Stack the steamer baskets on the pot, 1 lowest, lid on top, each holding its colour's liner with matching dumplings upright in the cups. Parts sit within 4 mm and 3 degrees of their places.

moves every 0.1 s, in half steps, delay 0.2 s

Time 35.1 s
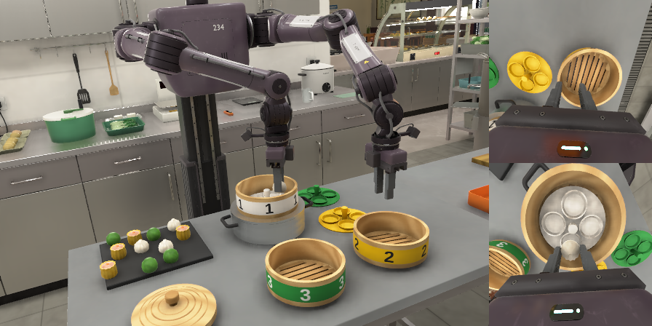C519 R515617515499600500522500598036e449515503 L581615490500600500530500405033e567512557

R497502503
hold
hold
hold
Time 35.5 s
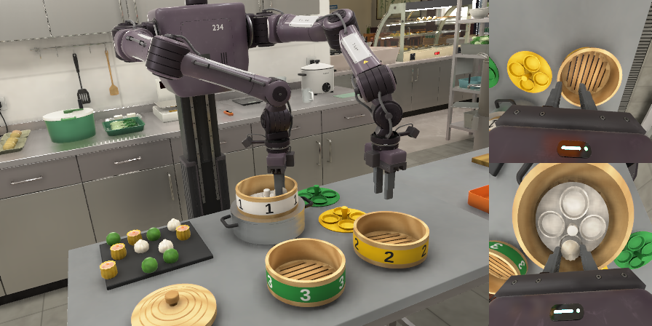C519 R515620516500600500521500598036e450517503 L581615490500600500530500405033e567512557

hold
hold
R496496501
hold
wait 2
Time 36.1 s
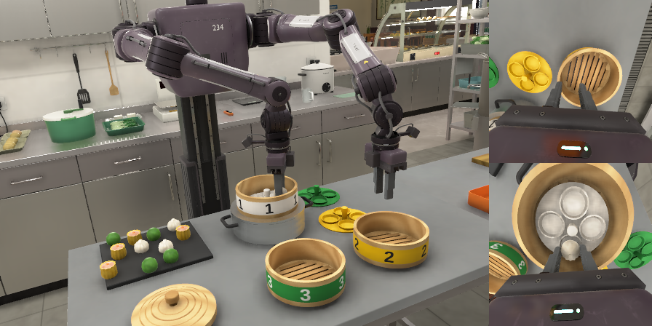C519 R515620516500600500521500598036e450517503 L581615490500600500530500405033e567512557

R497516501
R497530501
R497524501
R497510501500500500512
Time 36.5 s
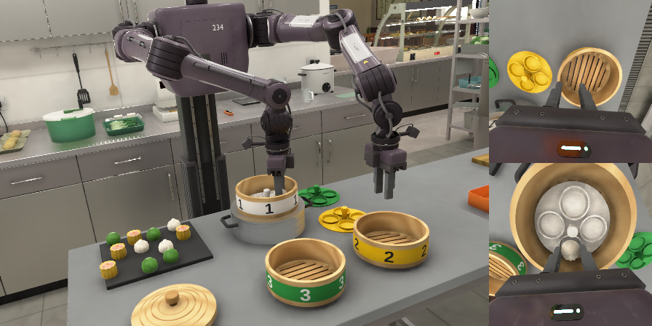C519 R515623515500600500522500598036e451519504 L581615490500600500530500405033e567512557

R497502501
hold
hold
hold
